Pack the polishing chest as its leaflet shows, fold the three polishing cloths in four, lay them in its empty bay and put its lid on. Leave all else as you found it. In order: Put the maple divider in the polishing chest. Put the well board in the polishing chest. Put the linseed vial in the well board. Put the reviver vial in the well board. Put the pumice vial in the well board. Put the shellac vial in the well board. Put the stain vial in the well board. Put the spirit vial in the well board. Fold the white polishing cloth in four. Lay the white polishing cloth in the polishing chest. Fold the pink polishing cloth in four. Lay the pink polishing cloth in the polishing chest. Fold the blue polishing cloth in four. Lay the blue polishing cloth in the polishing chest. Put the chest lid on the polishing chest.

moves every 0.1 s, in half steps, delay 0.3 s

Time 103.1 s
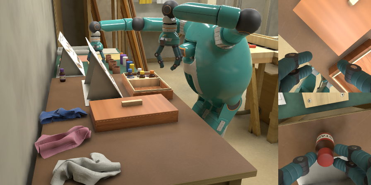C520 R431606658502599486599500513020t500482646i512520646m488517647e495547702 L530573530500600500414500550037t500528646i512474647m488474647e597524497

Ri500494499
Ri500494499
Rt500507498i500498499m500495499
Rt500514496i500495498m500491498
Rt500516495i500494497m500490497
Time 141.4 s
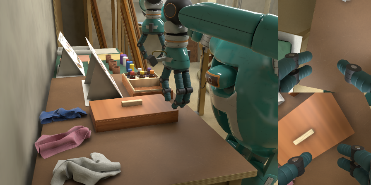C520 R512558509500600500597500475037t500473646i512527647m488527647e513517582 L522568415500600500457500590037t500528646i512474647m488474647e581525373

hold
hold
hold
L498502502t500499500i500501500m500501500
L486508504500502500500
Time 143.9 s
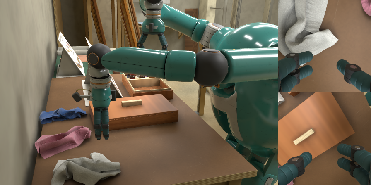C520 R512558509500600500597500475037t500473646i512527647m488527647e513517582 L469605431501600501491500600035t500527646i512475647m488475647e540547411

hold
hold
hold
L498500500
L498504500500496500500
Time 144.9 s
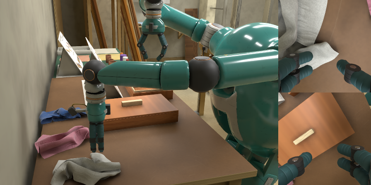C520 R512558509500600500597500475037t500473646i512527647m488527647e513517582 L467613432500600500487500599035t500527646i512475647m488475647e539551414

L502512502500492500500
L500512502500492500500
L500510502500494500500
L500510500500496500500
L500512500
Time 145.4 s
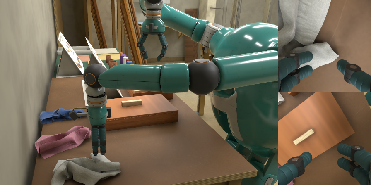C520 R512558509500600500597500475037t500473646i512527647m488527647e513517582 L467616433500600500479500598035t500527646i512475647m488475647e539552414

L500512500
L500510500
L500510500
L500510500
L500510500
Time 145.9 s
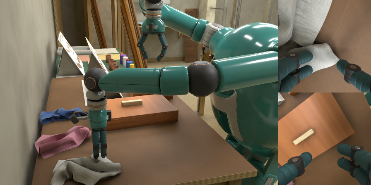C520 R512558509500600500597500475037t500473646i512527647m488527647e513517582 L467619433500600500477500597035t500527646i512475647m488475647e539554415

L500512500
L500512500
L500510500
L500510500
hold
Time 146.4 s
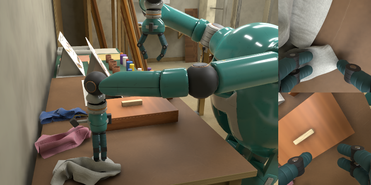C520 R512558509500600500597500475037t500473646i512527647m488527647e513517582 L467622433500600500477500597035t500527646i512475646m488475647e539555415

L500500500
hold
hold
hold
hold
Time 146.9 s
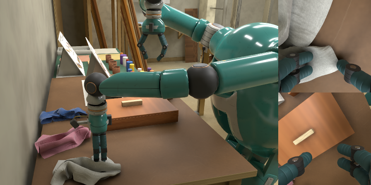C520 R512558509500600500597500475037t500473646i512527647m488527647e513517582 L467623433500600500477500597035t500527646i512475646m488475647e539555415

Li500499501
Lt500494500i500504501m500505500
Li500505500
L500504500t500494500i500505500m500505500
Lt500494500i500506500m500505500
Lt500494500i500505500m500505500
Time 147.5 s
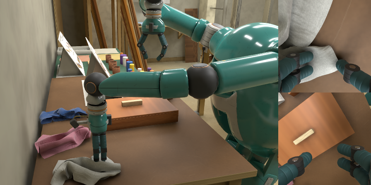C520 R512558509500600500597500475037t500473646i512527647m488527647e513517582 L467622433500600500477500597026t500522646i512478647m488478647e539555415

Lt500494500i500505500m500505500
L500506500t500494500i500505500m500505500
Lt500494500i500504500m500505500
L502506500t500494500i500504501m500505500
Lt500494500i500504501m500505500
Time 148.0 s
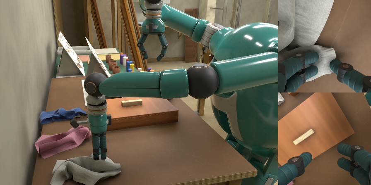C520 R512558509500600500597500475037t500473646i512527647m488527647e513517582 L467623433500600500477500597013t500515646i512485646m488484647e539555415

Lt500494500i500504500m500505500
Lt500494500i500505500m500505500
Lt500494500i500505500m500505500
Lm500505500
L500506498t500495499i500505500m500506500
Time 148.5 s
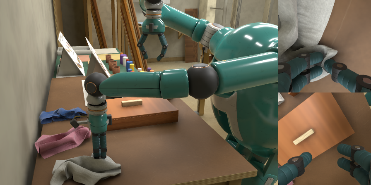C520 R512558509500600500597500475037t500473646i512527647m488527647e513517582 L467622433500600500477500597000t500506646i512491647m488491647e539555415

Lt500497498i500506499m500507499
L500506498t500497498i500507499m500503498
Lt500496498i500505499m500504498
Lt500487494i500508496m500509496
Lt500478488i500514492m500516492
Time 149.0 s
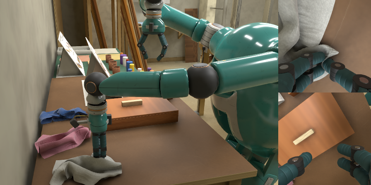C520 R512558509500600500597500475037t500473646i512527647m488527647e513517582 L467622433500600500477500597000t500507647i512494647m488494647e539555415

L500504500t500470481i500521488m500522488
hold
L500504500
Lt500473483
L500506500
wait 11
L500496500
L502492500
L504482502
